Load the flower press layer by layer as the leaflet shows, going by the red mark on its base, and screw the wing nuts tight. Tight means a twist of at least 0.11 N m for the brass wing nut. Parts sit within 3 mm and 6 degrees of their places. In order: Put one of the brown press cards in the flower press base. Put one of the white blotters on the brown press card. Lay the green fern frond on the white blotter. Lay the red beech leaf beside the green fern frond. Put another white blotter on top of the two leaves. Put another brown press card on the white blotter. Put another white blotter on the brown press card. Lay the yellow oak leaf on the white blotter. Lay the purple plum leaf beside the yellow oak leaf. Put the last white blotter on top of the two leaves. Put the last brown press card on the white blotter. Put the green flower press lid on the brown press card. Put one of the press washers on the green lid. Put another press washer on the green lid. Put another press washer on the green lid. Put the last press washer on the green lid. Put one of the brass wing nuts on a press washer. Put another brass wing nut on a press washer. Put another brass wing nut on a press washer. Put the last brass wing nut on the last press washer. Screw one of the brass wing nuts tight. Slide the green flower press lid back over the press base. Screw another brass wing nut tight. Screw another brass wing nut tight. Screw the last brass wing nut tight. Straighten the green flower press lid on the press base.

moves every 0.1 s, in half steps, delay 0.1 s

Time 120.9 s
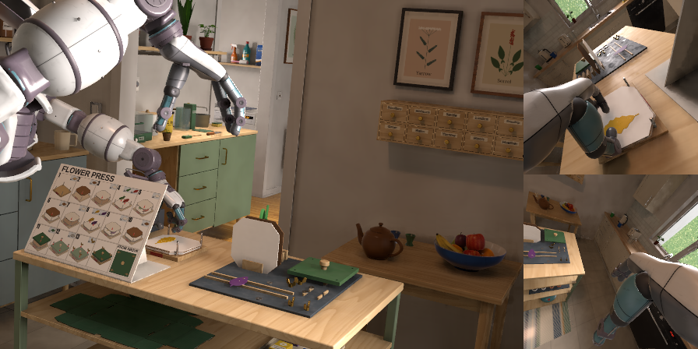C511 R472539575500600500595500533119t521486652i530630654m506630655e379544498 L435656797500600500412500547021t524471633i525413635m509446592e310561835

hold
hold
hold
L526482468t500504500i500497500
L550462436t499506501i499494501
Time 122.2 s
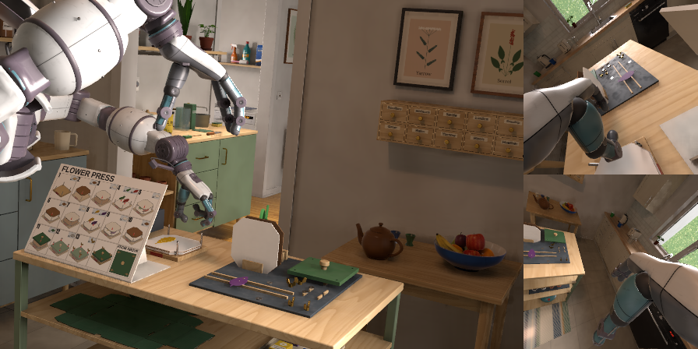C511 R472539575501600500595500533119t521486652i530630654m506630655e379544498 L464639762499600500411500546030t524477634i524407636m509446593e348559835

L567492415e599502477
L562504416e598508472
L562512418e597512468
L564518419499498498500e595516461
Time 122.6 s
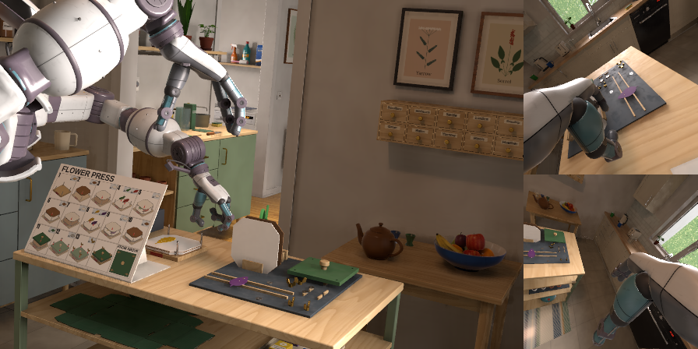C511 R473539575500600500595500533119t521486652i530630654m506630655e379545498 L478639744499600500411499546030t524477634i524407636m509446593e371560829

L563526421e592520456
L560532422
L554548428
L550556437
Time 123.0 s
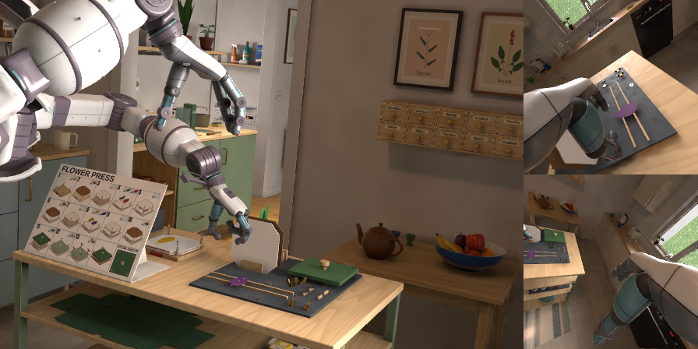C511 R473539575500600500595500533119t521486652i530630654m506630655e379544498 L491646727499600499411500546030t524477634i524407636m509446593e390566819

L534562456
L520564475e528536475
L509560490e513530485
L501550498e502526492
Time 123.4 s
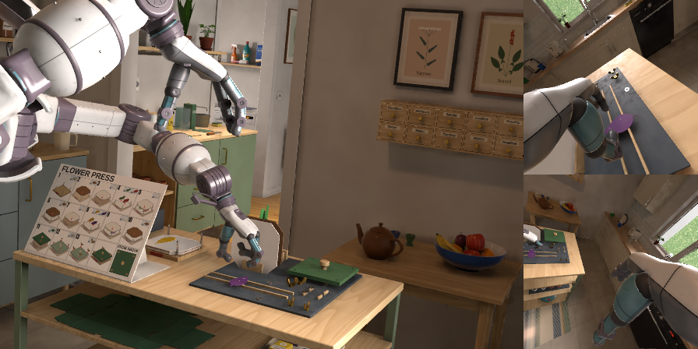C511 R473539575500600500595500533119t521486652i530630654m506630655e379544498 L497660720499600499411500546030t524477634i524407636m509446593e398574812

L497530503
L499510502
hold
hold
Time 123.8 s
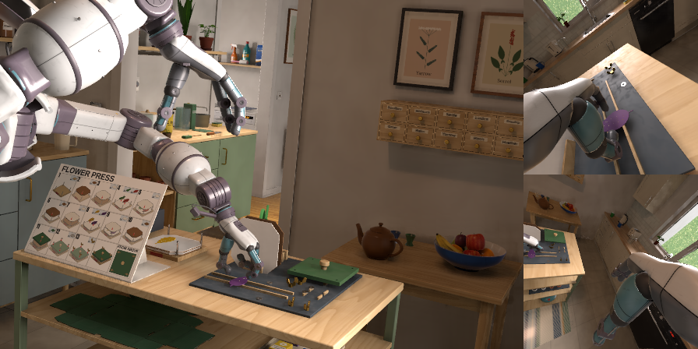C511 R473539575500600500595500533119t521486652i530630654m506630655e379544498 L497664720500600499411500546030t524477634i524407636m509446593e398576812

hold
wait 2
L503510497500498500500
L508520494
L506524493
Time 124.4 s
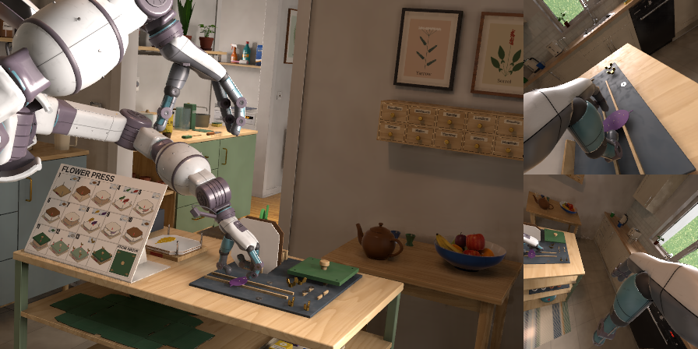C511 R472539575501600500595500533119t521486652i530630654m506630655e379544498 L497665720500600499411500545030t524477634i524407636m509446593e399578811

L503518497
L500512500
L499504502
hold
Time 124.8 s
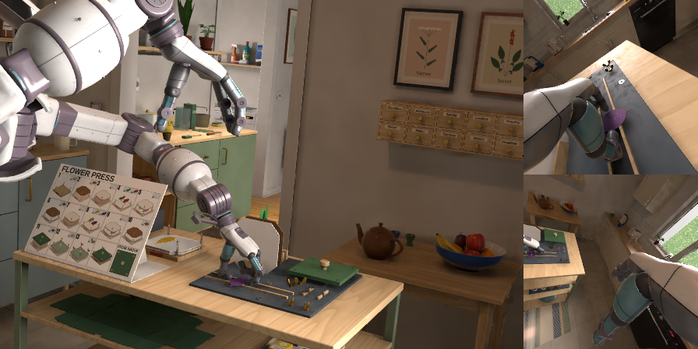C511 R473539575500600500595500533119t521486652i530630654m506630655e379544498 L498668719500600499411500545030t524477634i524407636m509446593e399579810

hold
Lt500499499i500502499
Lt500495499i501505499
hold
Li501504500
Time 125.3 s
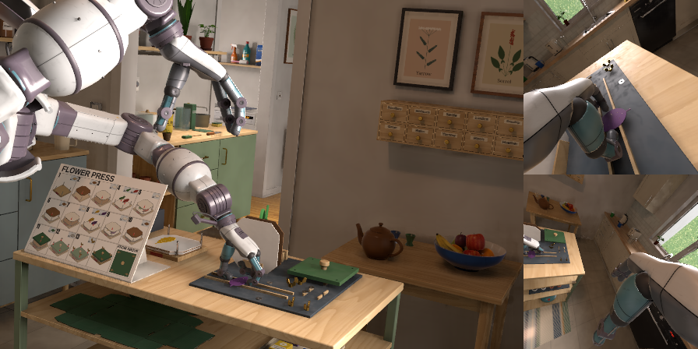C511 R473539575500600500595500533119t521486652i530630654m506630655e379544498 L498668719500600499411500545026t524474634i525410635m509446593e399579810

Lt500497500i501505500
Lt500497500i500505500
Lt500501500i500501500
Lt500499499i500502499m500500498
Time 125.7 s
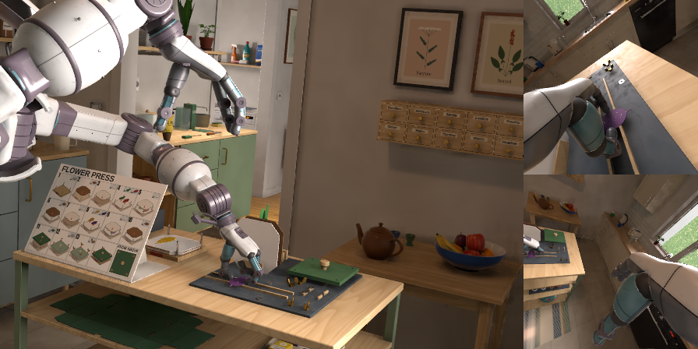C511 R472539575501600500595500533119t521486652i530630654m506630655e379544498 L498668719500600499411501545021t524471634i525414636m509446593e399579810

Lm500501496
Lt501496499i501504499
Lm500500496
Lm500500496
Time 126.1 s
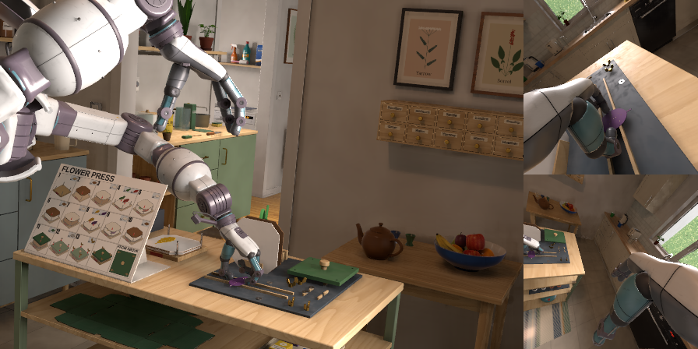C511 R473539575500600500595500533119t521486652i530630654m506630655e379544498 L498668719500600499411501545020t524471633i526415635m509447589e399579810

Lm500500496
L500502500m500500496
L500498500
L500490500m500499497
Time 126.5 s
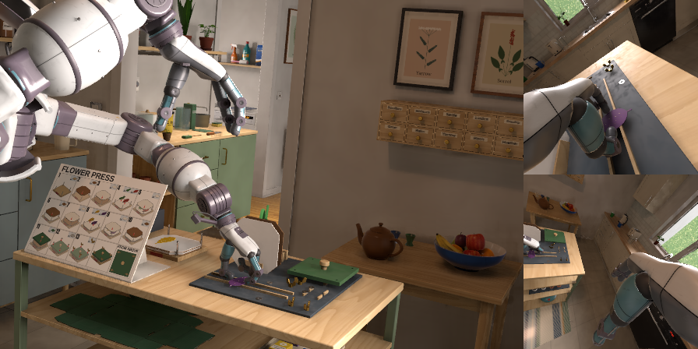C511 R472539575500600500595500533119t521486652i530630654m506630655e379544498 L498668719500600499411501545019t525470633i526415635m509446584e399579811

L499478502
L493470508
L472474538e468474530
L451480569e438472548
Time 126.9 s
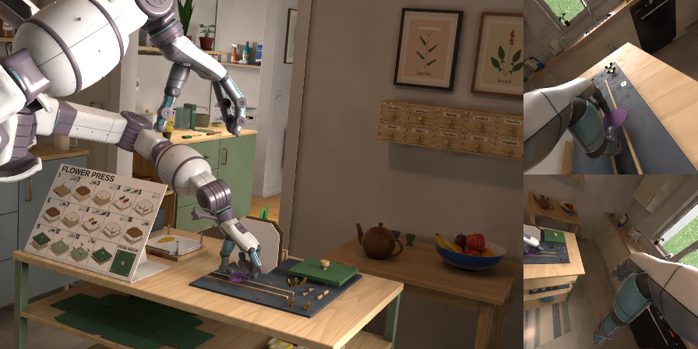C511 R473539575500600500595500533119t521486652i530630654m506630655e379544498 L497663721500600499411501545019t525470633i526415635m509445582e396575814

L442484585e422474554
L441484587499502502500
L439488586
L440486584499502502500
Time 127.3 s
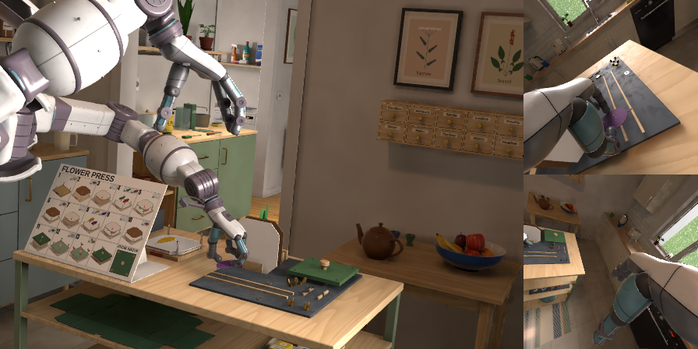C511 R472539575501600500595500533119t521486652i530630654m506630655e379544498 L482659741500600499411501545019t525470633i526415635m509445582e377570825

L440486583e412472539
L440484584500502500500e411470534
L439484586e410474530
L439488586501502502500
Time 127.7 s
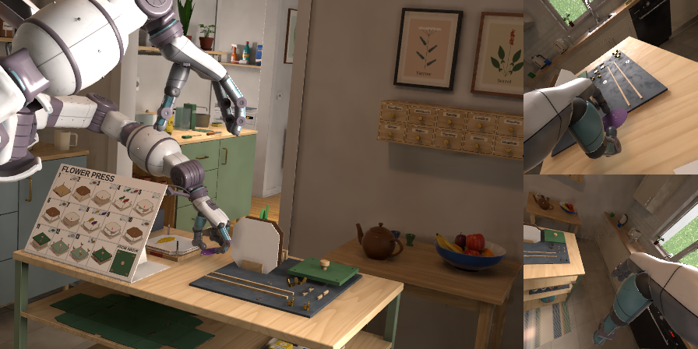C511 R473539575500600500595500533119t521486652i530630654m506630655e379544498 L469656759501600499411501546019t525470633i526415635m509445582e357565833

L442484585
L442486583499502502500
L443490581
L446496576
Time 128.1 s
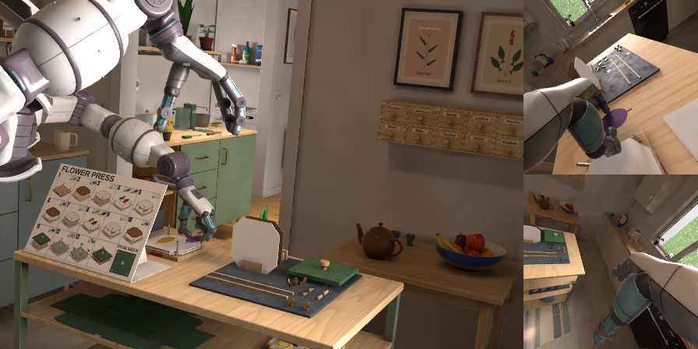C511 R473539575501600500595500533119t521486652i530630654m506630655e379545498 L456653777501600499412501548019t525470633i526415635m509445582e336562836

L454508564e441490503
L464522550499502502500
L481534530
L492542512
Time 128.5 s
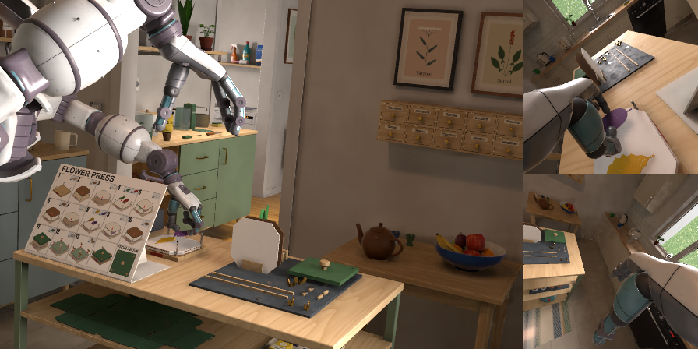C511 R472539575501600500595499533119t521486652i530630654m506630655e379545498 L448657787501600499412501548019t525470633i526415635m509445582e326562836

L502528501
L502510499502500501500
L500500500
hold
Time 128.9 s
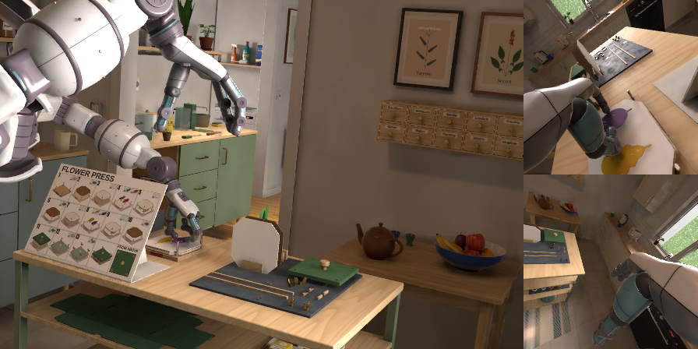C511 R473539575500600500595500533119t521486652i530630654m506630655e379545498 L448661788500600500413500548019t525470633i526415635m509445582e328563836

hold
hold
hold
L501508502500498500500
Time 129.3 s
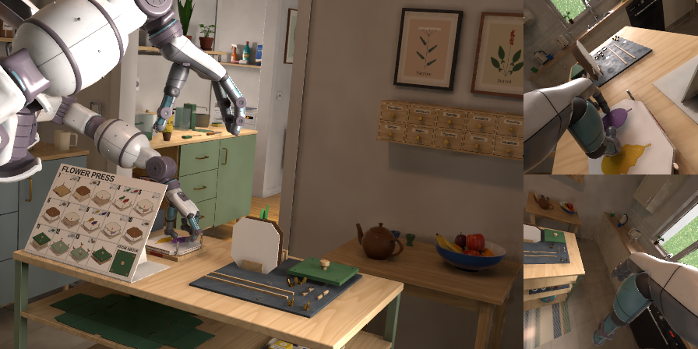C511 R473539575500600500595500533119t521486652i530630654m506630655e379545498 L448661788500600500412500548019t525470633i526415635m509445582e328563836

L501516504
L499518502
L500512500
L500506500
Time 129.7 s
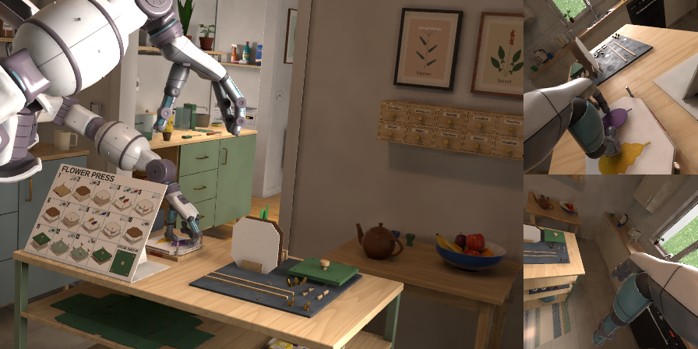C511 R473539575500600500595500533119t521486652i530630654m506630655e379545498 L448664788500600500412500548019t525470633i526415635m509445582e329564836

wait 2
L500500500i500503499m500499499
Lt500499500i500501500m500500499
Lt500501500i500499500m500501500
Lm500501501
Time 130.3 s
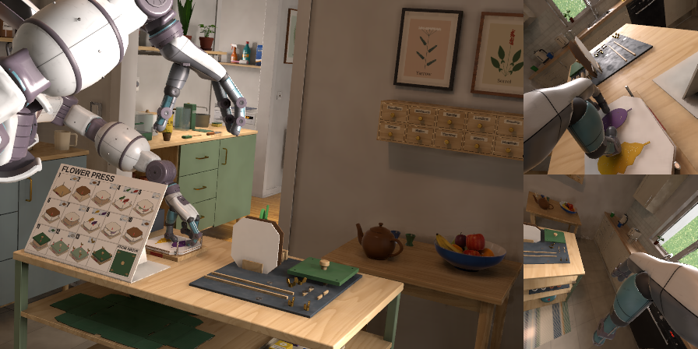C511 R473539575500600500595500533119t521486652i530630654m506630655e379545498 L448664788500600500412500548019t525470633i526414635m509445581e329564836

Lt500502500i500499500
Lt500502500i500498500
L500498500m500500505
L500490500m500500508
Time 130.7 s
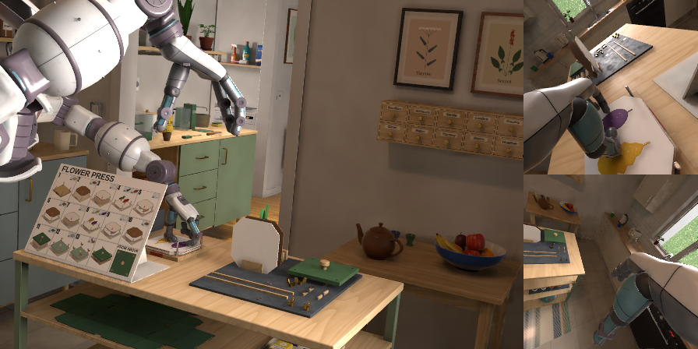C511 R473539575500600500595500533119t521486652i530630654m506630655e379545498 L448664788500600500412500548022t525472633i526412635m509446584e329564836

L500478500i499499500m500500508
L500466500m500500506
L500464500
L500476500m500500502
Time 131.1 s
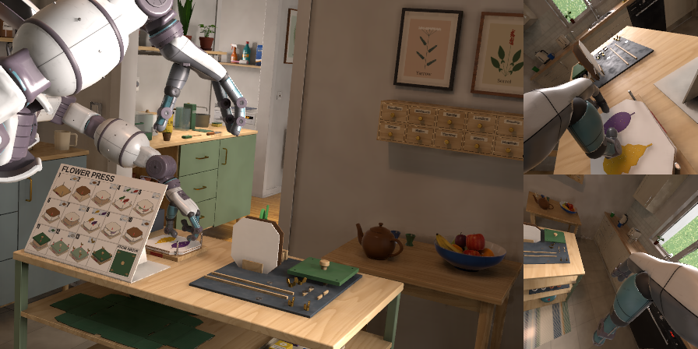C511 R472539575501600500595500533119t521486652i530630654m506630655e379545498 L448657788501600500412501548023t525472633i525412635m509446592e326562836

hold
hold
hold
hold
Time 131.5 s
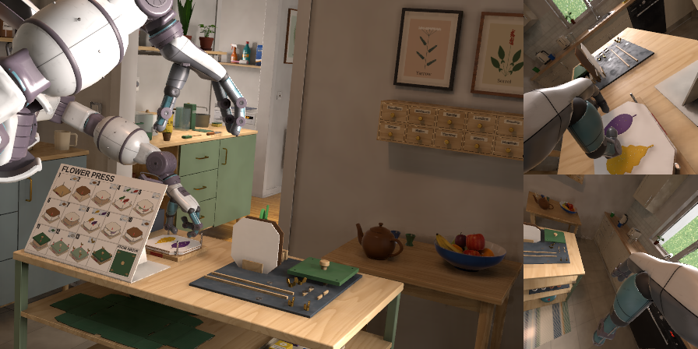C511 R473539575500600500595500533119t521486652i530630654m506630655e379545498 L448657788500600500412500548023t525472633i525412635m509446592e326562836

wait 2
Lt500500501i500499502
Lt500506510i498490512
Lt501521519i497475518
Lt501534518i497467515
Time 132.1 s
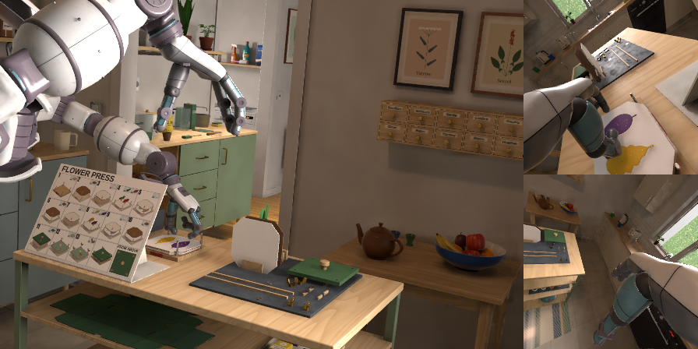C511 R473539575500600500595500533119t521486652i530630654m506630655e379545498 L448657788500600500412500548035t525479643i523400648m509446592e326562836

Lt499533509i499473506
Lt497521501
Lt496509499i500493499
Lt497505499
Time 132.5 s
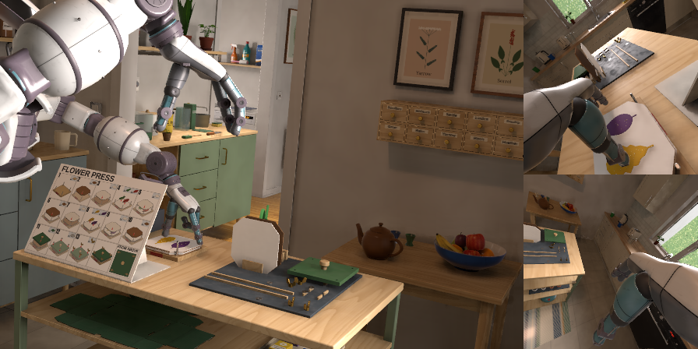C511 R473539575500600500595500533119t521486652i530630654m506630655e379545498 L448657788500600500412500548084t521513652i521371653m509446592e326562836

hold
hold
L507472496498484499500t500496501i500503501
L515444490499468498500t500492501i500507501
L523434484501464498500t500489501i500510501e498482501
